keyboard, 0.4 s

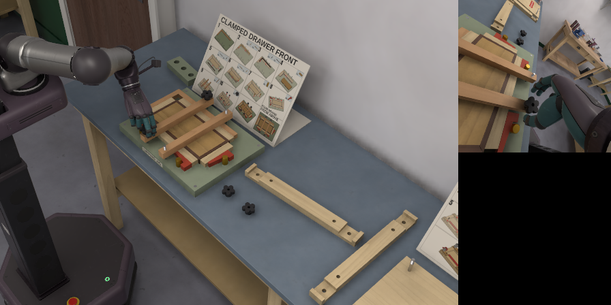R -272 1338 1444, 0 100 0, 45 -1 -89, 54, tips 15 12 124, 24 81 126, 5 81 126, -10 41 63, -22 39 58. Base. Camera 1440, 0 71 70, 100 0 0

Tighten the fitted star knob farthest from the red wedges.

> d23 r16 w21 q22 x1 middle 1 0 0 ring 0 0 1
